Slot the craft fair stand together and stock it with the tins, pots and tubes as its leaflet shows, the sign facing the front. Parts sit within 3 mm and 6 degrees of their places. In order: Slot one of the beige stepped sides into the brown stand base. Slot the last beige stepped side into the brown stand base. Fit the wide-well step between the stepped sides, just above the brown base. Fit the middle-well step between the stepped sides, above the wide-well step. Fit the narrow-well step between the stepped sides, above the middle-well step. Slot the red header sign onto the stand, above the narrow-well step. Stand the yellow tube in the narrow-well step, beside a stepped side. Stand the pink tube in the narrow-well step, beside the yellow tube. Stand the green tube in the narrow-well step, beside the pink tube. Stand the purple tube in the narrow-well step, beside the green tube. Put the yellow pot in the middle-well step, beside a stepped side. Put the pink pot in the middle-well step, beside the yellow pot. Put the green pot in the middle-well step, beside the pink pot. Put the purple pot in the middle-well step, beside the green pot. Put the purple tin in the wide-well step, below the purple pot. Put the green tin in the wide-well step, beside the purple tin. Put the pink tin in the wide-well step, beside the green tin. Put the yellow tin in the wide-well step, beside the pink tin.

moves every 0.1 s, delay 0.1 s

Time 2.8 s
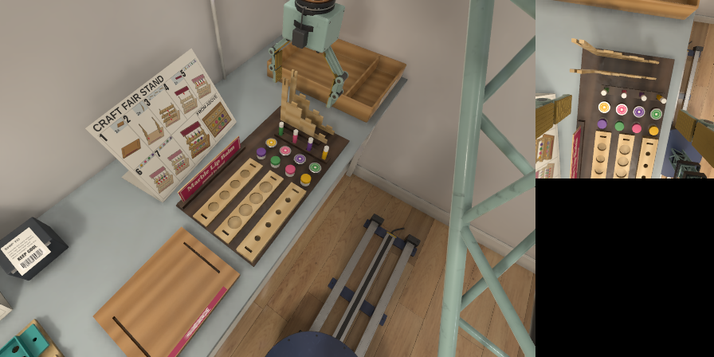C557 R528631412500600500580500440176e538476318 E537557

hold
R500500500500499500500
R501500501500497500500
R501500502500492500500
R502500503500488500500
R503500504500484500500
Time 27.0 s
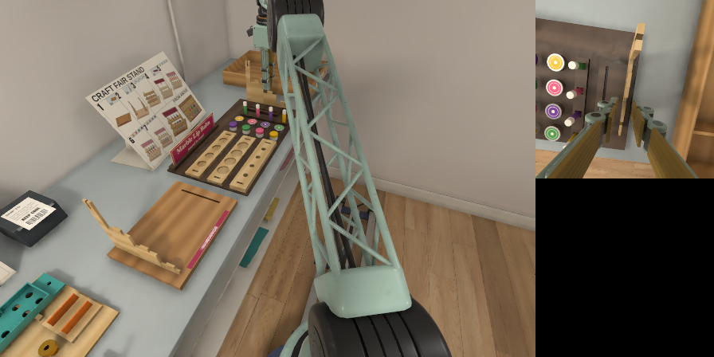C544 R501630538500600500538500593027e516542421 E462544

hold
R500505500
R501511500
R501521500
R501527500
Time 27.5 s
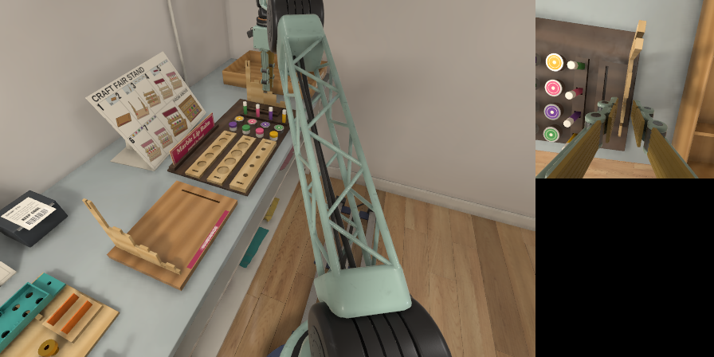C544 R501632538500600500538500593027e516542421 E462544

R500529500
R500527500
R500519500501500500500
R500513500
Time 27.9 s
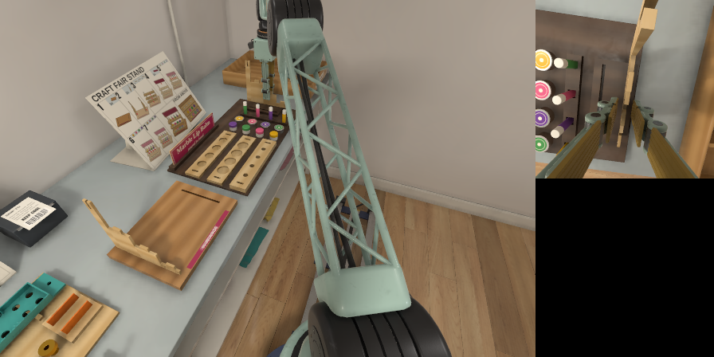C544 R501643538500600499538501593027e516544422 E462544

R500505500
hold
hold
R500499500500500500473
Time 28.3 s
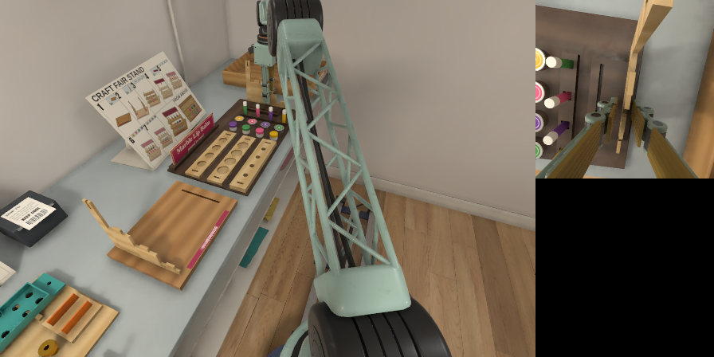C544 R501646538500600500538500593027e516544422 E462544

hold
hold
hold
hold
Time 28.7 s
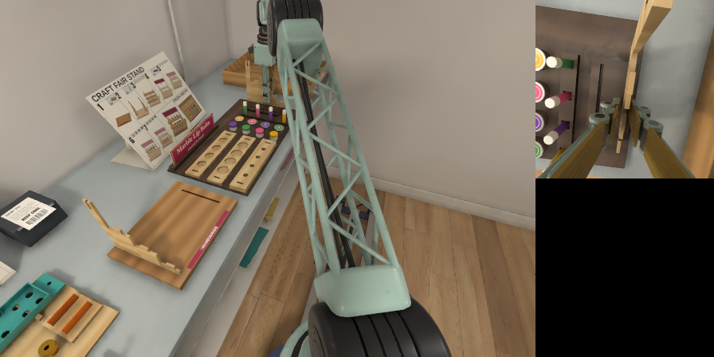C544 R501646538500600500538500593011e516544422 E462544

hold
hold
hold
R500494500
R500486499
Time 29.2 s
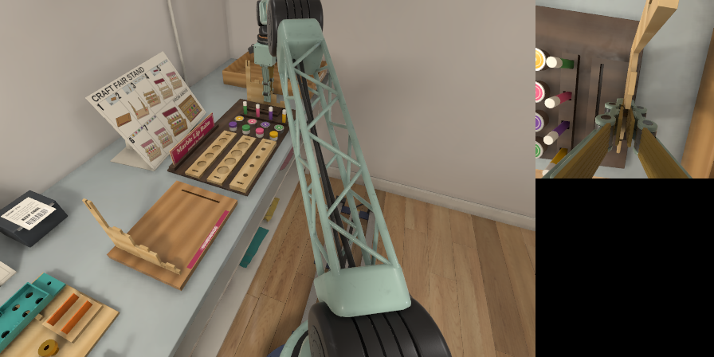C544 R501646538500600500538500593005e516544422 E462544

R498475496
R496468489
R492467477
R488470467
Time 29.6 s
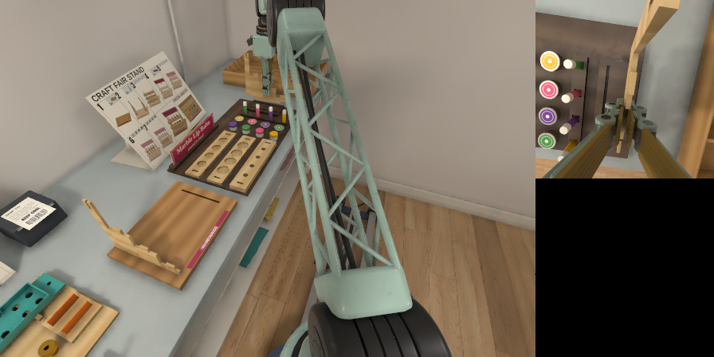C544 R500636535500600500538500593005e516538420 E462544

R485476458
R483480451
R481485446
R479488445
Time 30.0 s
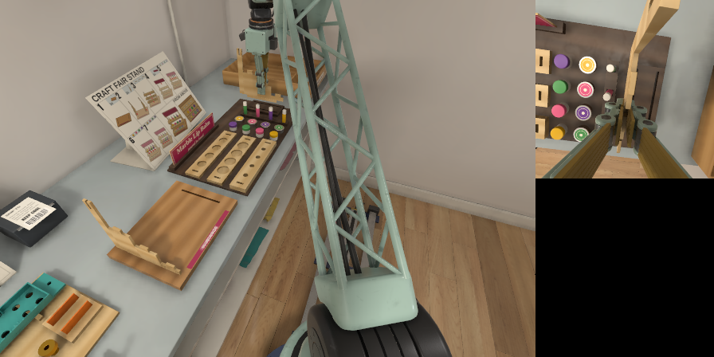C544 R494627517500600502538498593005e513513406 E462544

R480491445498500500500
R480493445
R480495445
R480498445
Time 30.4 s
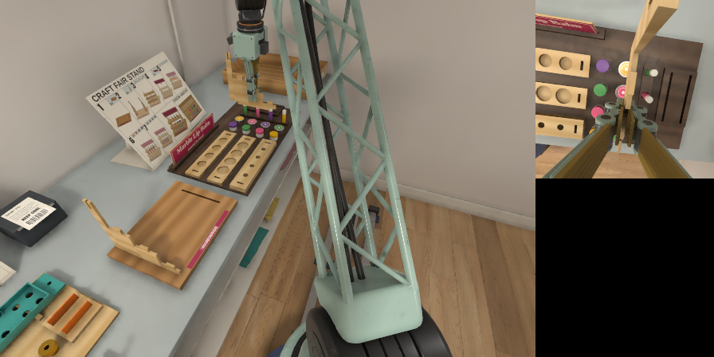C544 R485624494500600503538498593005e509493389 E462544

R480499444
R480500445
R480500445
R480502446
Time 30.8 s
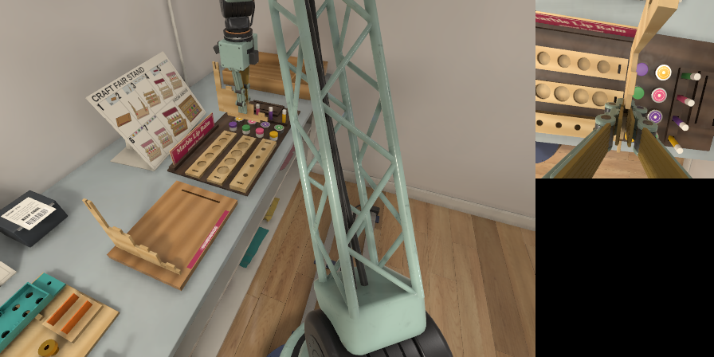C544 R477624471500600503538498593005e506479374 E462544

R480503445
R480504445
R480505445
R479506445
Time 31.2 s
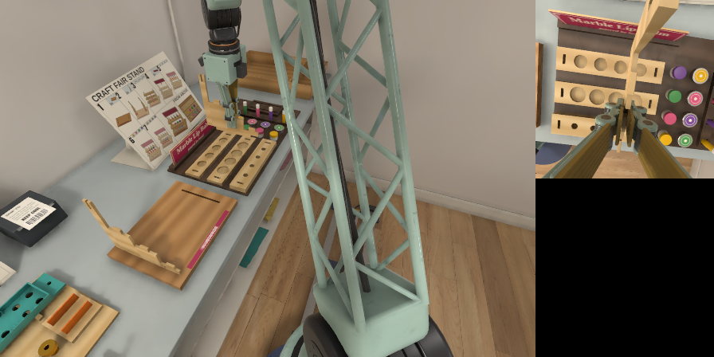C544 R469625448500600502538498593005e502470360 E462544

R479507446
R480507446
R480508446
R480510445
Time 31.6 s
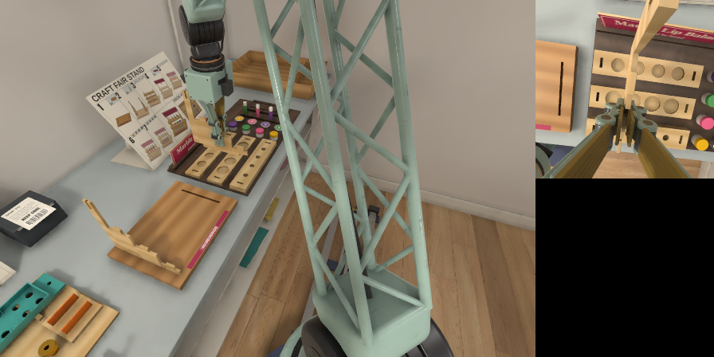C544 R461628425501600502538498593005e499463348 E462544

R479512447498500501500
R480513447
R481515450
R483517454
